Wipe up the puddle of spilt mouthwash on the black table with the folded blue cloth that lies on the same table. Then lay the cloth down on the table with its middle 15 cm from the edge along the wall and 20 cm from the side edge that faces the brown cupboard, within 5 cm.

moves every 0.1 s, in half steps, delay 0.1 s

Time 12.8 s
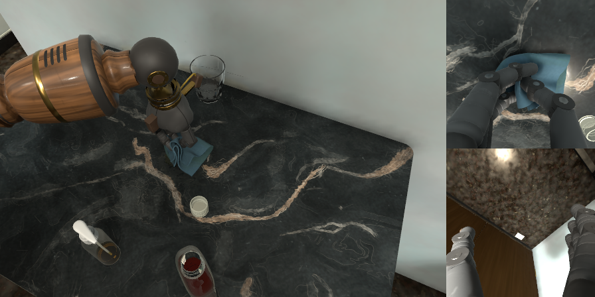C556 R593652199500600500466500594126t500425645i523574647m500574647r477574647e519559172 L473640350505600508577502436001t500507644i523512639m500488649r477498643e391582315

L458504466
L471504455
L489502448
L507502448
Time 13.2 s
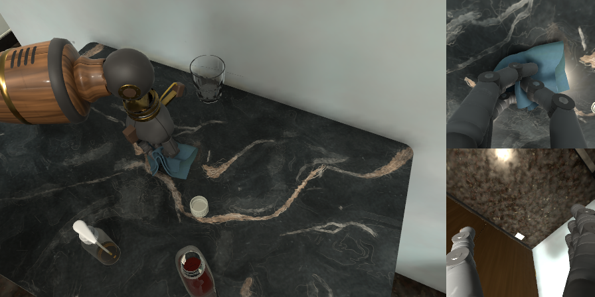C556 R593652199500600500466500594126t500425645i523574647m500574647r477574647e519559172 L465640342504600509577502436001t500507644i523512639m500488649r477498643e380577317

L525504452
L537504459
L545504471
L550504484
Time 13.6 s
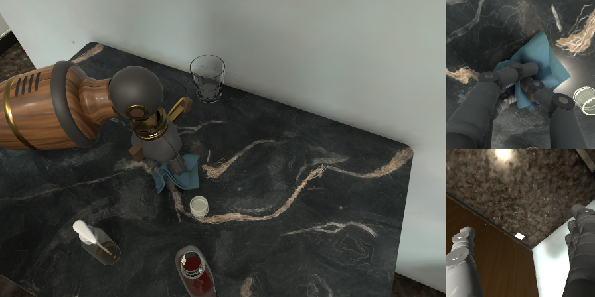C556 R593652199500600500466500594126t500425645i523574647m500574647r477574647e519559172 L471640333504600508577502436001t500507644i523512639m500488649r477498643e384585310

L551502499
L550502513
L546504526
L540504535
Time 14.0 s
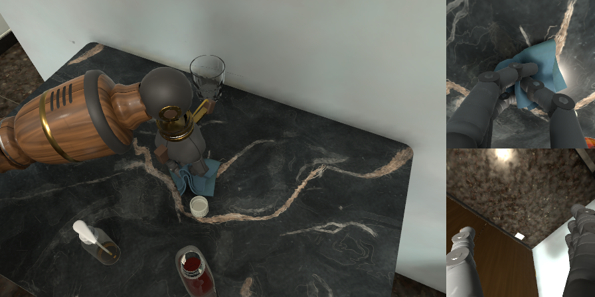C556 R593652199500600500466500594126t500425645i523574647m500574647r477574647e519559172 L482640333504600508577502436001t500507644i523512639m500488649r477498643e397591304

L523504544
L506504548
L488504547
L471502541
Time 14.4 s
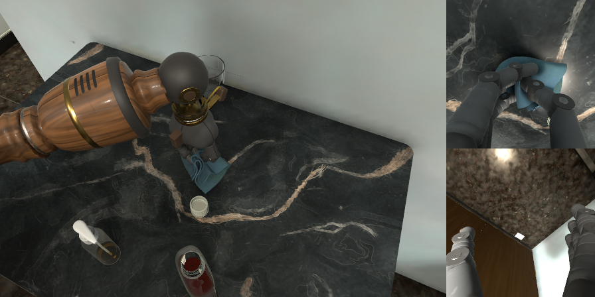C556 R593652199500600500466500594126t500425645i523574647m500574647r477574647e519559172 L486640342504600508577502436001t500507644i523512639m500488649r477498643e404590306

L457504528
L450504514
L448502503
L450504495
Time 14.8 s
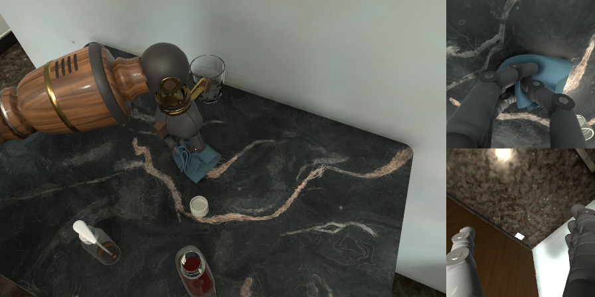C556 R593652199500600500466500594126t500425645i523574647m500574647r477574647e519559172 L477640346504600508577502436001t500507644i523512639m500488649r477498643e396585312

L459504483
L469504473
L482504478
hold
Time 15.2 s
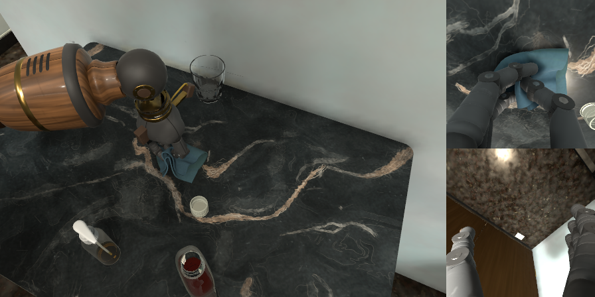C556 R593652199500600500466500594126t500425645i523574647m500574647r477574647e519559172 L471640343505600508577502436001t500507644i523512639m500488649r477498643e386581314

L496504499
hold
hold
L504504482
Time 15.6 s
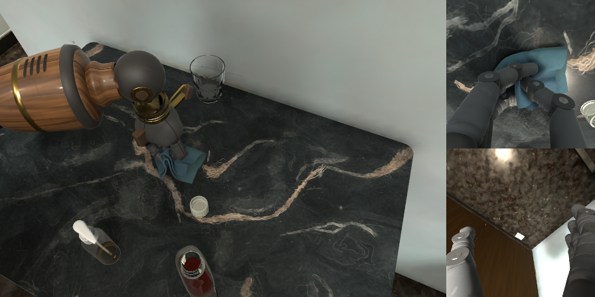C556 R593652199500600500466500594126t500425645i523574647m500574647r477574647e519559172 L470640342504600508577502436001t500507644i523512639m500488649r477498643e385581314

L511504468
L524502466
L534504477
L539504492
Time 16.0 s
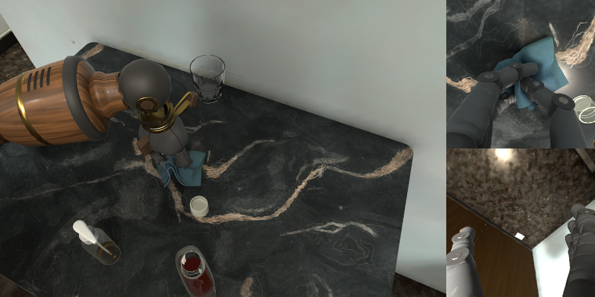C556 R593652199500600500466500594126t500425645i523574647m500574647r477574647e519559172 L473640336504600508577502436001t500507644i523512639m500488649r477498643e387585310

L537504508
L530504523
L520504531
L502504531
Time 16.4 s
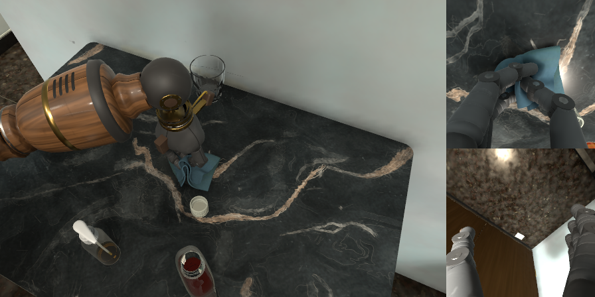C556 R593652199500600500466500594126t500425645i523574647m500574647r477574647e519559172 L481640339504600508577502436001t500507644i523512639m500488649r477498643e396589307

L482502527
L463504519
L453504510
L445504507
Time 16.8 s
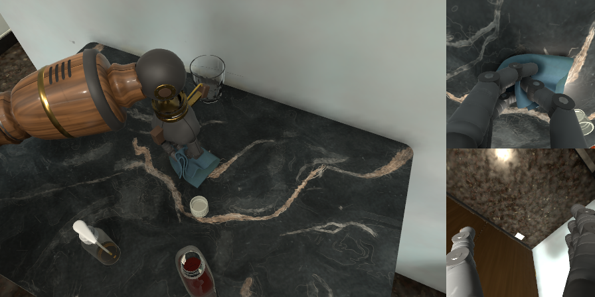C556 R593652199500600500466500594126t500425645i523574647m500574647r477574647e519559172 L476640343504600508577502436001t500507644i523512639m500488649r477498643e394586311

L443504506
L444504504
L449504499
L468504487
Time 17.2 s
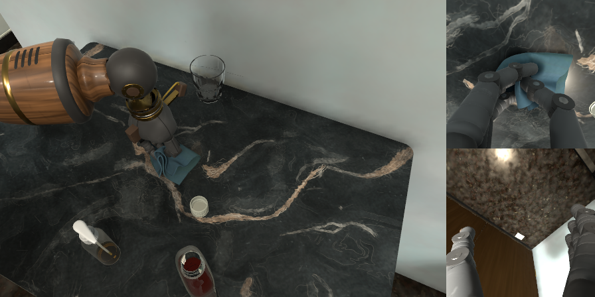C556 R593652199500600500466500594126t500425645i523574647m500574647r477574647e519559172 L467640344505600508577502436001t500507644i523512639m500488649r477498643e381578317

L491504478
L518504481
L539504490
L550504496
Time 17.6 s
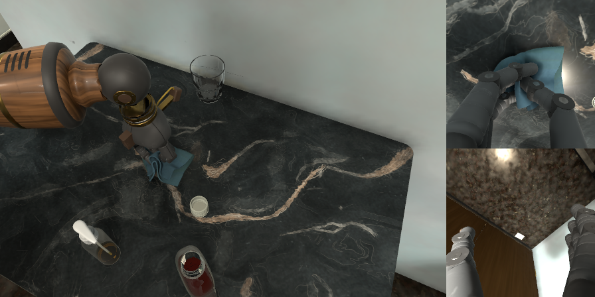C556 R592651199500600500466500594126t500425645i523574647m500574647r477574647e519559172 L466640340504600508577502436001t500507644i523512639m500488649r477498643e379577317

L551504499
L551504499
L551504499
L551504499
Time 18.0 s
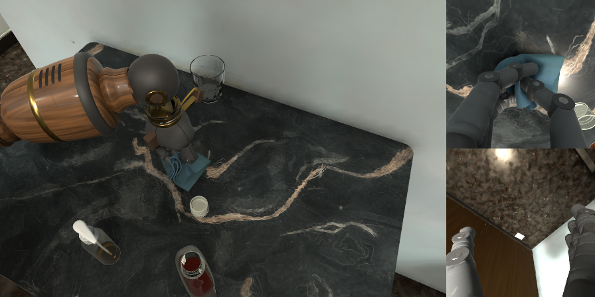C556 R593652199500600500466500594126t500425645i523574647m500574647r477574647e519559172 L476640340504600508577502436001t500507644i523512639m500488649r477498643e391586310

L551502499
L551502499
L549500500
L541482501
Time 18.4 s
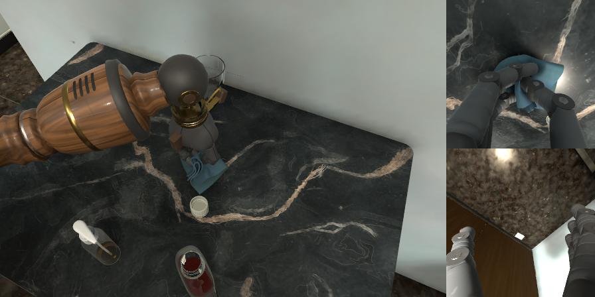C556 R593652199500600500466500594126t500425645i523574647m500574647r477574647e519559172 L487640339504600508577502436001t500507644i523512639m500488649r477498643e404591305

L533462501
L525440499
L523426499
L539430498
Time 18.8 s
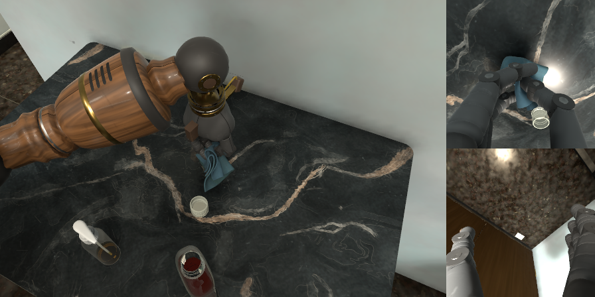C556 R593652199500600500466500594126t500425645i523574647m500574647r477574647e519559172 L494631339504600508577502436001t500507644i523512639m500488649r477498643e412591305

L560440497
L558458496
L546474498
L523486499
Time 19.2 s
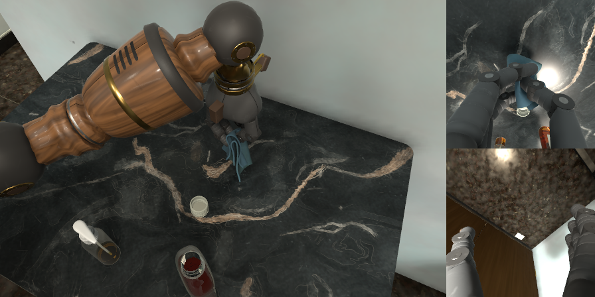C556 R593652199500600500466500594126t500425645i523574647m500574647r477574647e519559172 L506620339504600508577502436001t500507644i523512639m500488649r477498643e426588304

hold
hold
hold
hold
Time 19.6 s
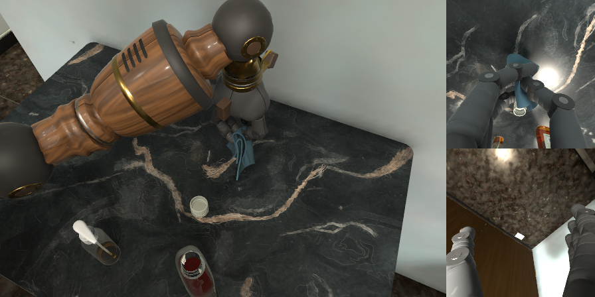C556 R593652199500600500466500594126t500425645i523574647m500574647r477574647e519559172 L507618339504600508577502436001t500507644i523512639m500488649r477498643e430588303

hold
hold
hold
hold
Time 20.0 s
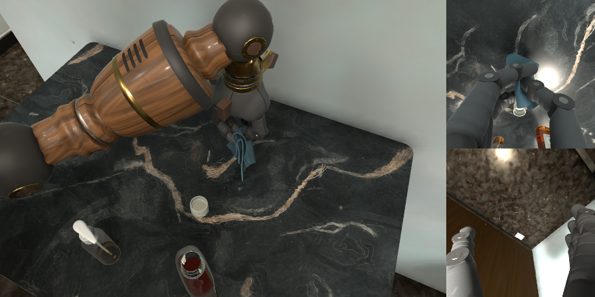C556 R593652199500600500466500594126t500425645i523574647m500574647r477574647e519559172 L507618339504600508577502436001t500507644i523512639m500488649r477498643e429588303

hold
hold
hold
hold
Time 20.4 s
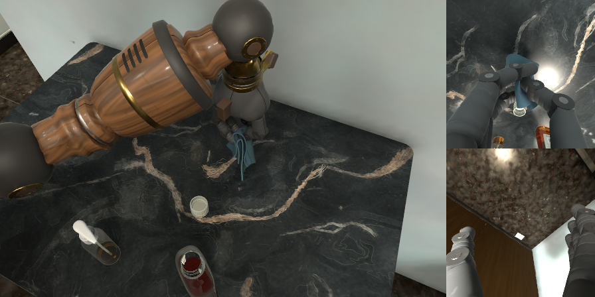C556 R593652199500600500466500594126t500425645i523574647m500574647r477574647e519559172 L507618339504600508577502436001t500507644i523512639m500488649r477498643e429588303

hold
hold
hold
hold
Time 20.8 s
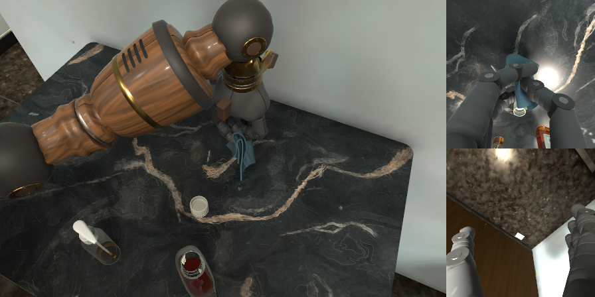C556 R593652199500600500466500594126t500425645i523574647m500574647r477574647e519559172 L507618339504600508577502436001t500507644i523512639m500488649r477498643e429588303

hold
hold
hold
hold
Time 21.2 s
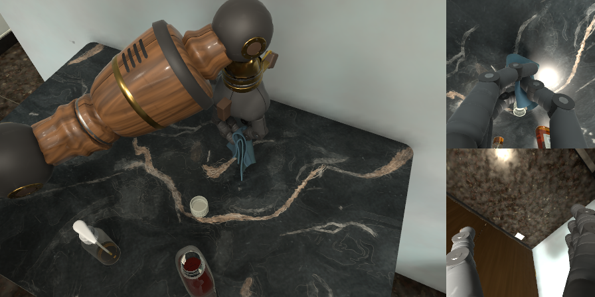C556 R593652199500600500466500594126t500425645i523574647m500574647r477574647e519559172 L507618339504600508577502436001t500507644i523512639m500488649r477498643e429588303

hold
hold
hold
hold
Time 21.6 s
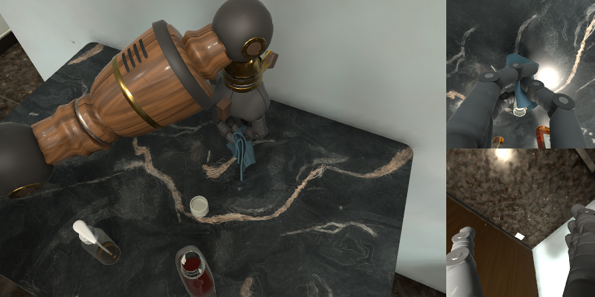C556 R593652199500600500466500594126t500425645i523574647m500574647r477574647e519559172 L507618339504600508577502436001t500507644i523512639m500488649r477498643e429588303

hold
hold
hold
hold
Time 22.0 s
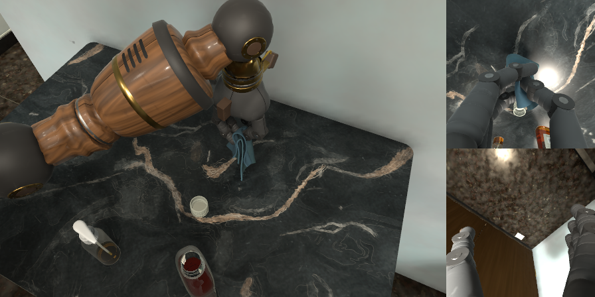C556 R593652199500600500466500594126t500425645i523574647m500574647r477574647e519559172 L507618339504600508577502436001t500507644i523512639m500488649r477498643e429588303

L524506501
L551512501
L575518502
L593522504
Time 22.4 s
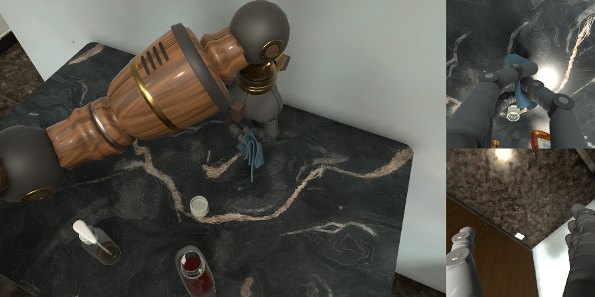C556 R593652199500600500466500594126t500425645i523574647m500574647r477574647e519559172 L515620339504600507577502436001t500507644i523512639m500488649r477498643e435587301

L600522503
L597524505
L585530504
L569540501
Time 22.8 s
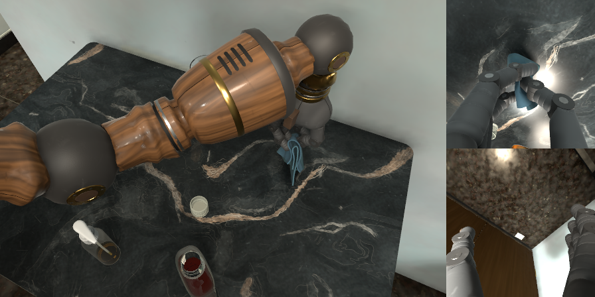C556 R593652199500600500466500594126t500425645i523574647m500574647r477574647e519559172 L536626340504600507577502436001t500507644i523512639m500488649r477498643e456577297

L547546500
L531546500
L518540500
L510530500
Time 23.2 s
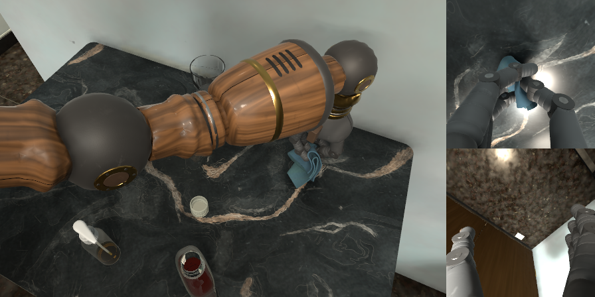C556 R593652199500600500466500594126t500425645i523574647m500574647r477574647e519559172 L546636340504600507577502436001t500507644i523512639m500488649r477498643e468566295

L504516499
hold
hold
hold
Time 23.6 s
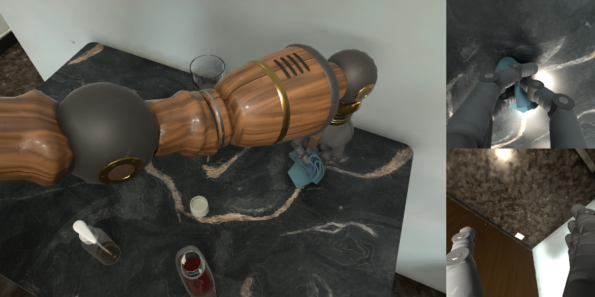C556 R593652199500600500466500594126t500425645i523574647m500574647r477574647e519559172 L547638340504600508577502436001t500507644i523512639m500488649r477498643e470562295

Lt500478486i500498501m500524490r500503499
L500502500t500487493i500491504m500516493r500499501
L498500500t500506499i500479506m500499496r500487503
L498500500t500505501i500481506m500502497r500492504
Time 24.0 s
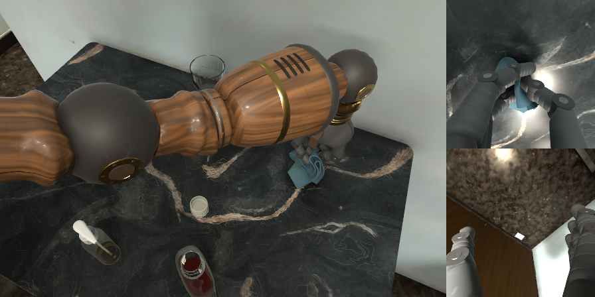C556 R593652199500600500466500594126t500425645i523574647m500574647r477574647e519559172 L547638340504600508577502436002t500507644i523509641m500488649r477497643e470562295

L498500500t500514501i500482503m500494497r500484504
L500496502t500510501i500489502m500498498r500490503
L498482502t500516500i500482501m500489498r500481502
L498464500t500504500i500489501m500495499r500487501
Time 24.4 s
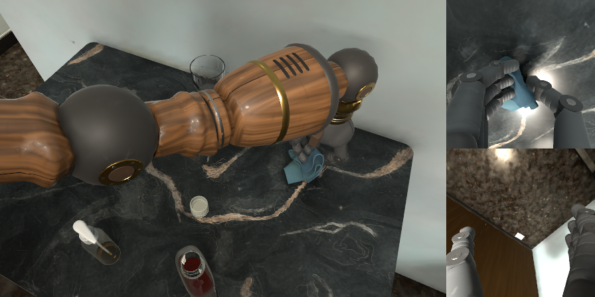C556 R593652199500600500466500594126t500425645i523574647m500574647r477574647e519559172 L547637340504600508577502436017t500518645i523487646m500483646r477485646e470563295

L498454500t500509500i500487500m500489500r500485500
L498448500t500514500i500485500m500486501r500487499
L493444496t500522500i500479500m500479501r500483499
L488438491t500526500i500475500m500475501r500479500
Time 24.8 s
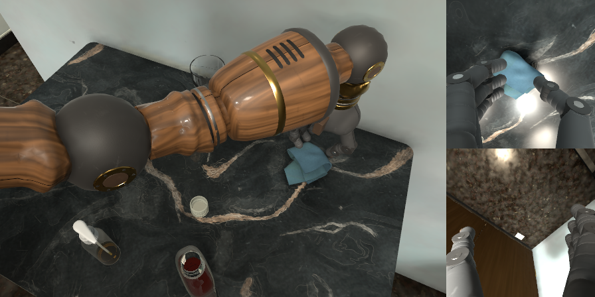C556 R593652199500600500466500594126t500425645i523574647m500574647r477574647e519559172 L546629340505600508577502436037t500527645i523473647m500473646r477469647e468566295

L480436488t500526500i500476500m500476500r500478500
L475438484r500484500
L476450487
L481464492
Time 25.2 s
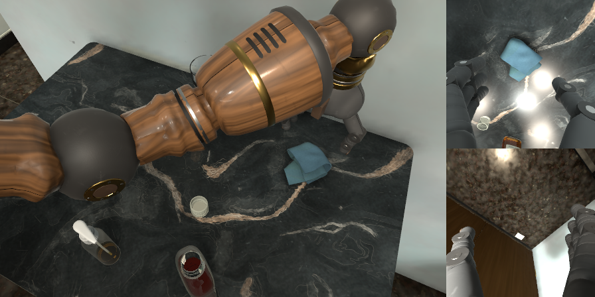C556 R593652199500600500466500594126t500425645i523574647m500574647r477574647e519559172 L542614337505600508577501436094t500556645i523444647m500444647r477444647e464571295

L491482496
Lm500499500
hold
hold
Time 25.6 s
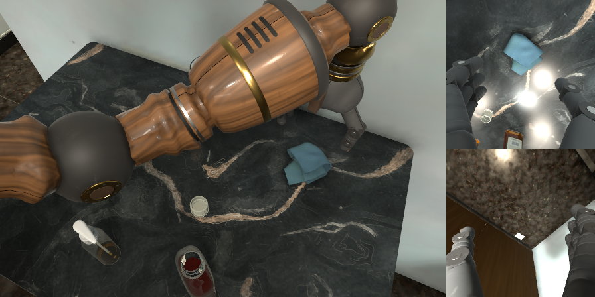C556 R593652199500600500466500594126t500425645i523574647m500574647r477574647e519559172 L540610336504600508577502436099t500559645i523443647m500443646r477442647e462572295

hold
hold
hold
hold
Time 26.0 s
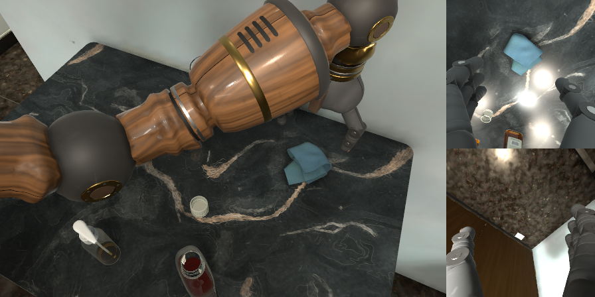C556 R593652199500600500466500594126t500425645i523574647m500574647r477574647e519559172 L540610336504600508577502436099t500559645i523443647m500442647r477442647e462572295

hold
hold
L498498500
hold
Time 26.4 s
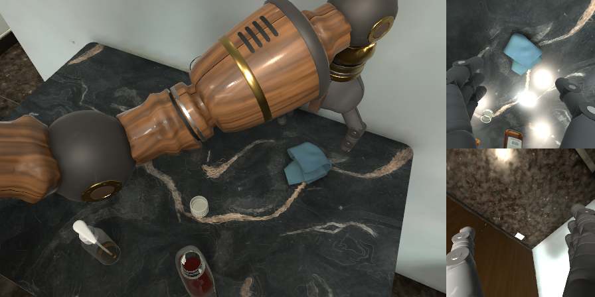C556 R593652199500600500466500594126t500425645i523574647m500574647r477574647e519559172 L540610336504600508577502436099t500559645i523443647m500442647r477442647e462572295

hold
hold
hold
hold
